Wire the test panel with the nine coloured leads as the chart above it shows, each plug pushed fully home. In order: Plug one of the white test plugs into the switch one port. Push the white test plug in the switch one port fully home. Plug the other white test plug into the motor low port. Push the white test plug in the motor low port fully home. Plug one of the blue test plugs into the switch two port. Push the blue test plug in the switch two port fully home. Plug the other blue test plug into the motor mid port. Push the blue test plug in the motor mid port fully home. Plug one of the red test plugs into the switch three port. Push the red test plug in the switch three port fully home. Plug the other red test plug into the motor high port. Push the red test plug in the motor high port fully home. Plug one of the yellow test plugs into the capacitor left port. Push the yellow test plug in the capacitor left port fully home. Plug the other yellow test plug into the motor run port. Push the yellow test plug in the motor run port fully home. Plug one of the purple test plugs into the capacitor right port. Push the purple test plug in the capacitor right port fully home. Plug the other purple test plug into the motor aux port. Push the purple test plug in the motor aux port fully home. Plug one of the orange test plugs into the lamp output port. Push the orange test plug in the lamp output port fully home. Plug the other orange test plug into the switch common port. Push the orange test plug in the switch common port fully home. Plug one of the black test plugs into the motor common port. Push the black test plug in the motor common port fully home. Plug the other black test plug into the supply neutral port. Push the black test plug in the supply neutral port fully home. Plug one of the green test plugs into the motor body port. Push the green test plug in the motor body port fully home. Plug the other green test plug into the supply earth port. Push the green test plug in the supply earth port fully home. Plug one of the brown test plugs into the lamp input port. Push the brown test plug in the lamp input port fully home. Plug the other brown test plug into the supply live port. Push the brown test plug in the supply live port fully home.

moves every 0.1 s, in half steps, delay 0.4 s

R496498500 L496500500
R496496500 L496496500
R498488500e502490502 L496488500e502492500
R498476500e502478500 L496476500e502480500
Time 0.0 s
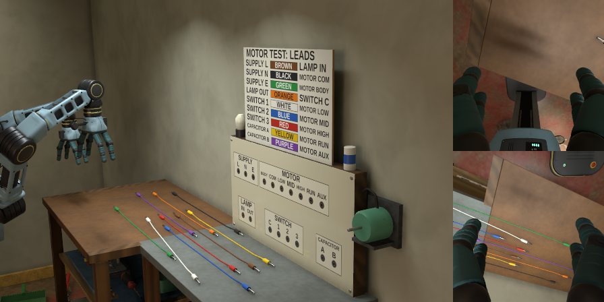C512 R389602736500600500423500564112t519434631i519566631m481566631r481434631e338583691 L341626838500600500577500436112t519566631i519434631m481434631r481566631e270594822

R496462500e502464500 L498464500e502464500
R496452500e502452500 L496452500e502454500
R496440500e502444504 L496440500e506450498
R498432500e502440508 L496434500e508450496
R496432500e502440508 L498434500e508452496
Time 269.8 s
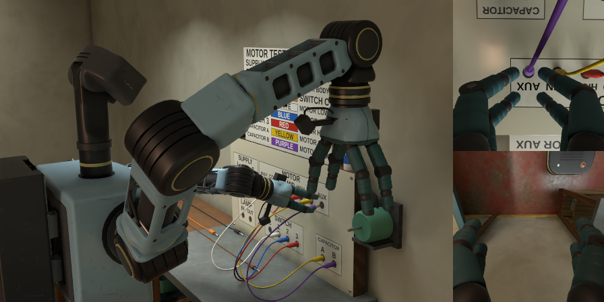C512 R544563462500600500454500589112t519434631i519566631m481566631r481434631e482536428 L552615627582538542454500589022t519519631i519481631m481481631r481519631e439601641

L486508495506500489500
L490506497506500489500t500495500i500505500m500505500r500496500
L491502498507500488500t500495500i500505500m500505500r500496500
L494500498506500485500t500495500i500505500m500505500r500496500
L494500498506500485500t500495500i500505500m500505500r500496500
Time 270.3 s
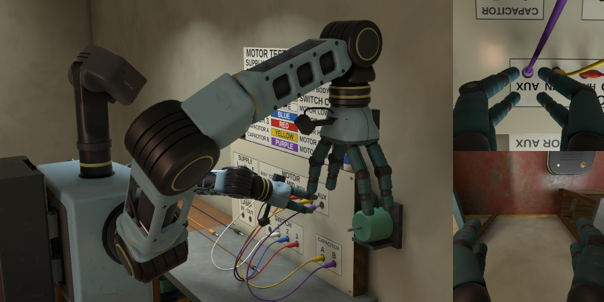C512 R544563462500600500454500589112t519434631i519566631m481566631r481434631e482536428 L551616627583536543454500589020t519518631i519482631m481482631r481518631e439601641

L496500499507500488500t500495500i500505500m500505500r500496500
L496500499504500491500t500501500i500500499m500505500r500496501
L496500499503500492500i500500499m500505500r500496500
L497500500t500501499r500495500
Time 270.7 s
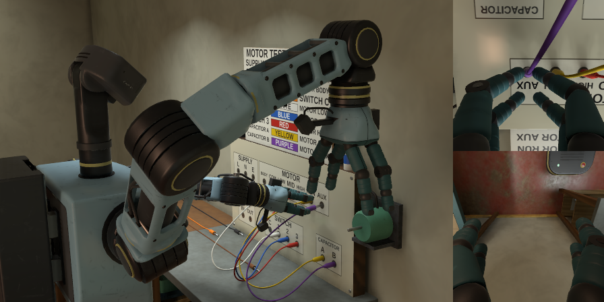C512 R544563462500600500454500589112t519434631i519566631m481566631r481434631e482536428 L550616627585529544454500589007t519511631i519488631m481488631r481513631e437604641

Lt500494498i500508497m500506497r500493497
L497500500501500498500t500484493i500523489m500521488r500479489
Lt500476487i500534478m500532476r500468477
Lt500476485i500535475m500533474r500467475
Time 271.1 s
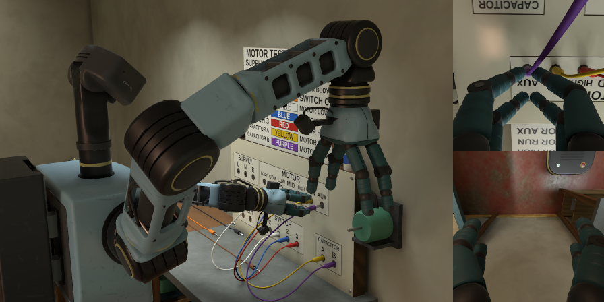C512 R544563462500600500454500589112t519434631i519566631m481566631r481434631e482536428 L549616626587522545454500589007t519511632i519488631m481494631r481509631e436605641

Lt500480489i500530481m500528480r500472481
Lt500484492i500525486m500523485r500477486
Lt500488494i500519490m500517490r500483490
L498496499t500492497i500513494m500512494r500489494
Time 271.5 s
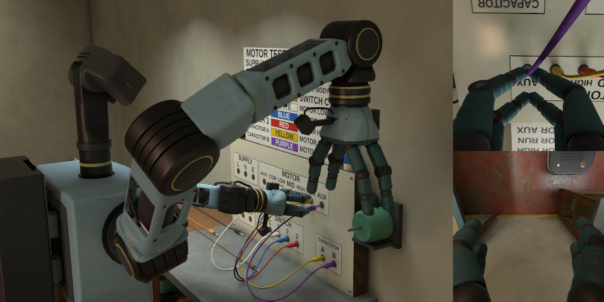C512 R544563462500600500454500589112t519434631i519566631m481566631r481434631e482536428 L549616627587521545454500589001t519508630i519491631m481496630r481506631e436606641

L500492500t500495498i500508497m500506497r500494497
L503490500
L504490501
L508492503
L512496507
L516498509m500507497r500492497
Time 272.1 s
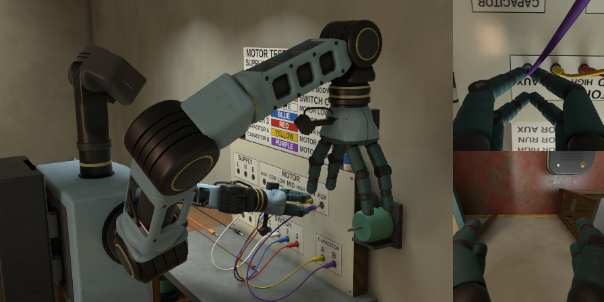C512 R544563462500600500454500589112t519434631i519566631m481566631r481434631e482536428 L550616626587521545454500589003t519509631i519490631m481496630r481507631e436606641

L517498510t500494498i500510496m500509496r500491496
L519498512t500493497i500512495m500510495r500490495
L517498510t500492497i500513495m500511495r500489495
L522500514
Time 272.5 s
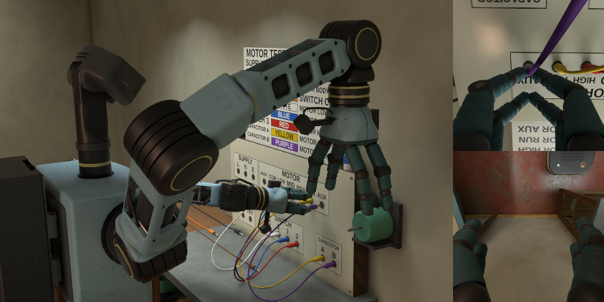C512 R544563462500600500454500589112t519434631i519566631m481566631r481434631e482536428 L551615627587521545454500589003t519509631i519490631m481495631r481507631e437605641

L524500515t499491497i500514494m500512494r500488495
L527502518t499491496i500515493m500513493r500487493
L525502514t499490495i500516492m500514492r500485492
L519500512t500489495i500517492m500516491r500484492
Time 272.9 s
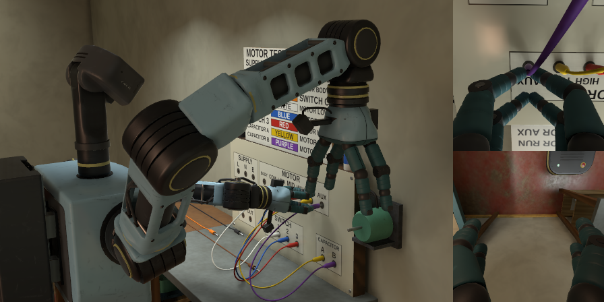C512 R544563462500600500454500589112t519434631i519566631m481566631r481434631e482536428 L553615627587521545454500589002t519509630i519490631m481496631r481507630e438605640

Lt500488495i500518491r500483491
L511500508t500490496i500516493m500514492r500486493
L502502504t500498499i500506497m500503497r500496497
L497502500t500507501i500495500m500490500r500508500
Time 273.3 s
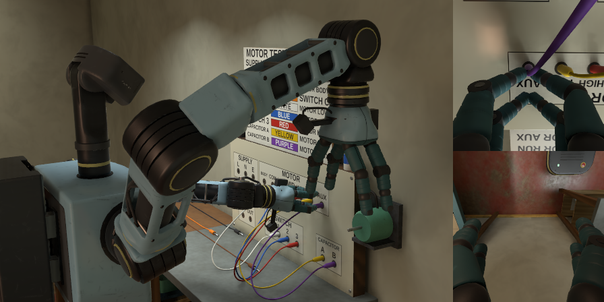C512 R544562462500600500454500589112t519434631i519566631m481566631r481434631e482536428 L555615629587522545454500589002t519509630i519491630m481496630r481507630e439605639

L497502500t500510501i500491501m500485501r500512501
L496500499t499510501i500490501m500487501
hold
Lt500502500i500497500
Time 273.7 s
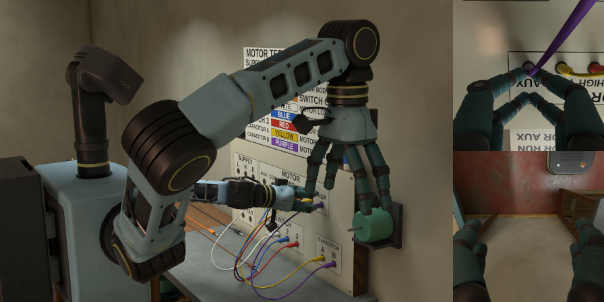C512 R544563462500600500454500589112t519434631i519566631m481566631r481434631e482536428 L555614629587522545454500589003t519510630i519490630m481495630r481507630e440605639

hold
Lt500499500
hold
hold
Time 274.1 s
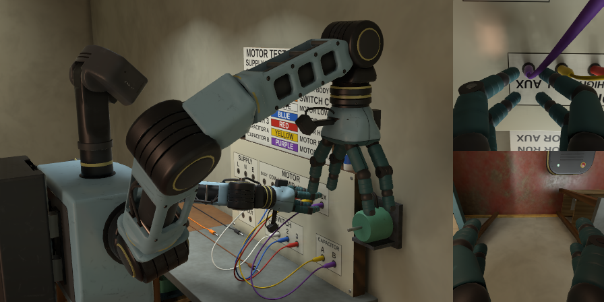C512 R544563462500600500454500589112t519434631i519566631m481566631r481434631e482536428 L555615629587521545454500589023t518520631i519481631m481482631r481518631e439605640

hold
L491498498
L486496495e496492505
L472488487498500506500
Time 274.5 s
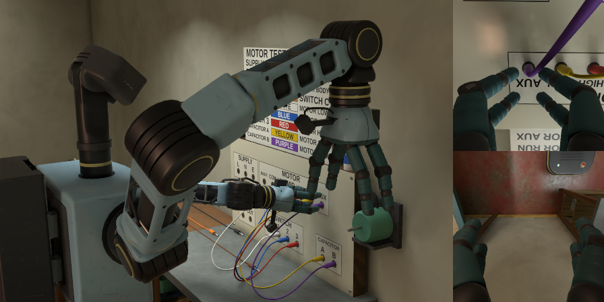C512 R544563462500600500454500589112t519434631i519566631m481566631r481434631e482536428 L555615629587521545454500589022t518519631i519481631m481481631r481519631e439605640

L457478480494500511500
L438466476489504522500
L421460472486512532500
L402462474484526541500
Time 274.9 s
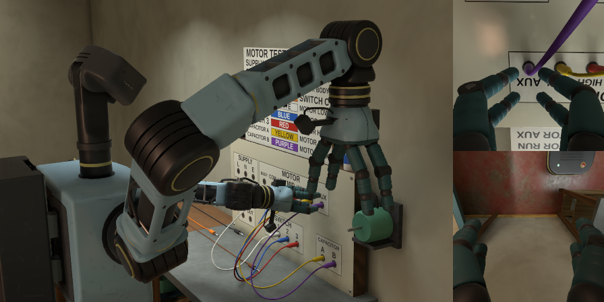C512 R544563462500600500454500589112t519434631i519566631m481566631r481434631e482536428 L554614628587521545454500589022t518519631i519481631m481481631r481519631e438605640

L391468475486540545500
L389480484489554542500
L390490492492564537500
L400502502494572528500
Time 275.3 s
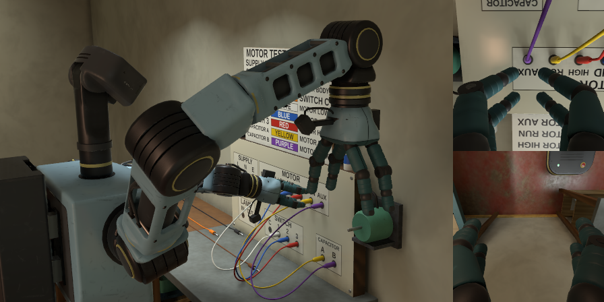C512 R544563462500600500454500589112t519434631i519566631m481566631r481434631e482537428 L544610624585534540457500590022t518519631i519481631m481481631r481519631e434600643

L407508510496576522500
L416510519498578516500
L421514525499578512500
L425516536498578506500
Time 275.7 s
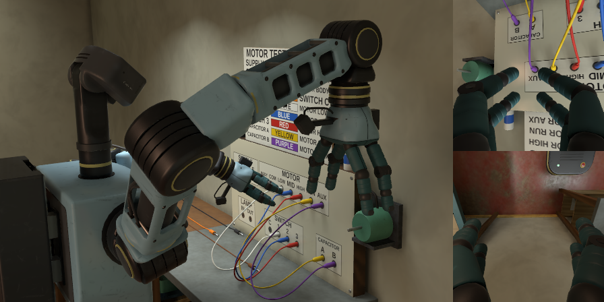C512 R544563462500600500454500589112t519434631i519566631m481566631r481434631e482537428 L526608621582556513486498599022t518519631i519481631m481481631r481519631e416592647

L429520544498578503500
L433522549497576500500
L438522549498570499500
L450518540500556497500
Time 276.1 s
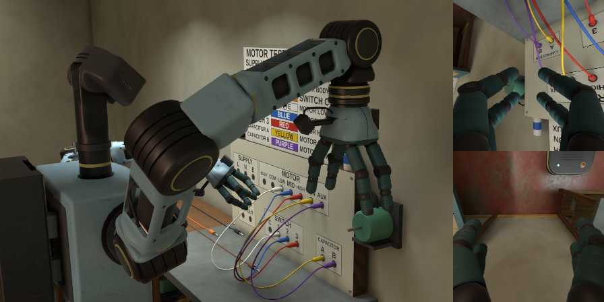C512 R544563462500600500454500589112t519434631i519566631m481566631r481434631e482537428 L511611623573564478530499596022t518519631i519481631m481481631r481519631e398587646

L464512528500540497500
L479506514498524499500
hold
L494500501
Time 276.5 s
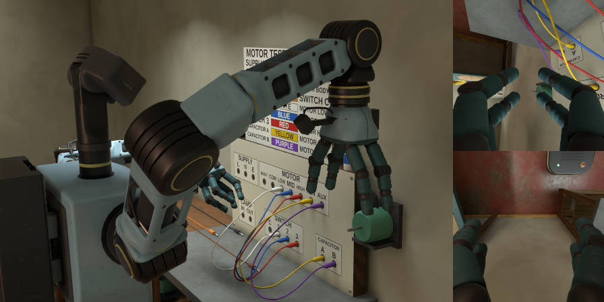C512 R544563463500600500454500589112t519434631i519566631m481566631r481434631e482537428 L500615630557565450565500576022t518519631i519481631m481481631r481519631e393587645

hold
hold
hold
hold
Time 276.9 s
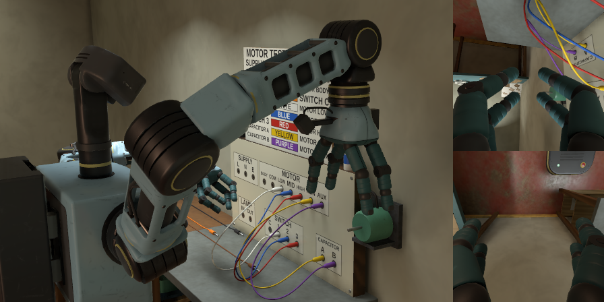C512 R544563463500600500454500589112t519434631i519566631m481566631r481434631e482537428 L497616633550564442575500566022t518519631i519481631m481481631r481519631e395588645

hold
L500500497
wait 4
B501504500
B502512500
B504521500
B506530500
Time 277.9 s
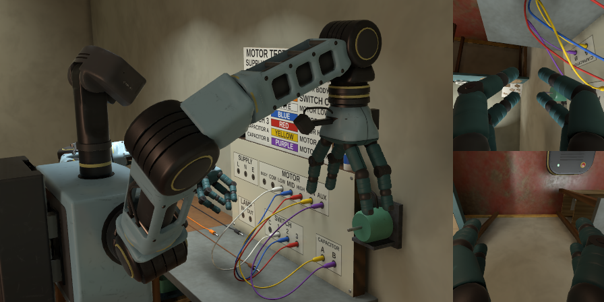C512 R544563462500600500454500589112t519434631i519566631m481566631r481434631e482537428 L497616633550564442575500566022t518519631i519481631m481481631r481519631e395588645

B507538500
B508545500
B509550500
B511555500
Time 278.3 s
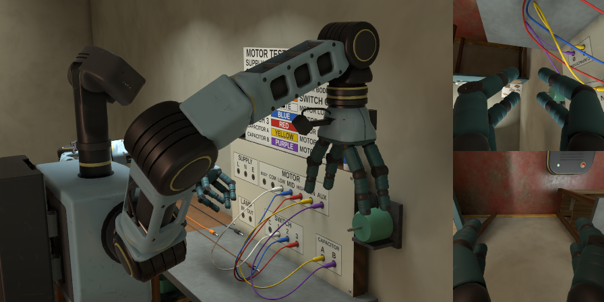C512 R543563466500600500454499589112t519434631i519566631m481566631r481434631e481536433 L496616636550564442575500566022t518519631i519481631m481481631r481519631e394588650

B512560501
B512563501
B512565500
B512566500
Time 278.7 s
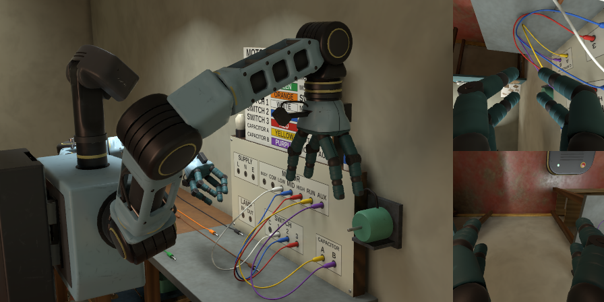C512 R537563485500600500454500589112t519434631i519566631m481566631r481434631e475536452 L490616656550564442575500566022t518519631i519481631m481481631r481519631e388588668

B512565500
B512563500
B511561500
B511557500
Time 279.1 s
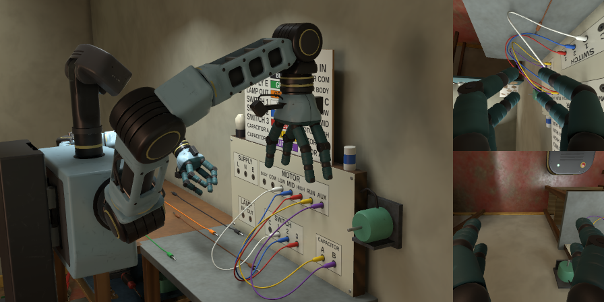C512 R530563512500600500454500589112t519434631i519566631m481566631r481434631e467537478 L482617682550564442575500566022t518519631i519481631m481481631r481519631e380588695

B510551500
B508545501
B507539501
B506531500
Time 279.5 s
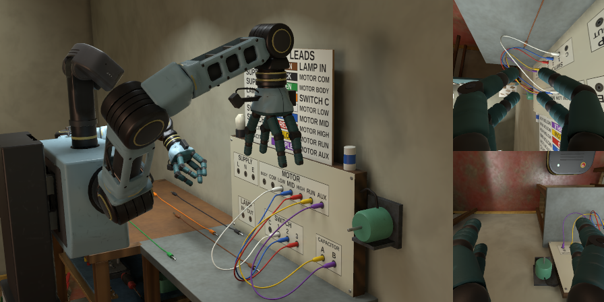C512 R521563539500600500454500589112t519434631i519566631m481566631r481434631e459537505 L474617710550564442575500566022t518519631i519481631m481481631r481519631e372588722

B504523500
B503514500
hold
hold
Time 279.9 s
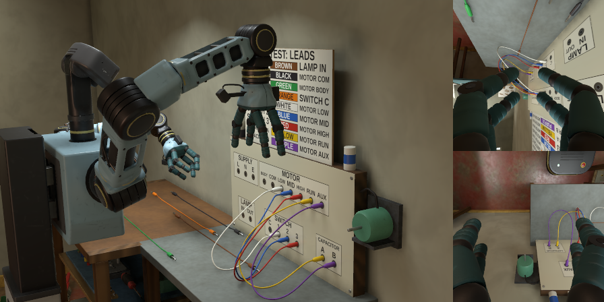C512 R515562560500600500454500589112t519434631i519566631m481566631r481434631e453537525 L467617730551564442575500566022t518519631i519481631m481481631r481519631e366588742

hold
hold
hold
hold
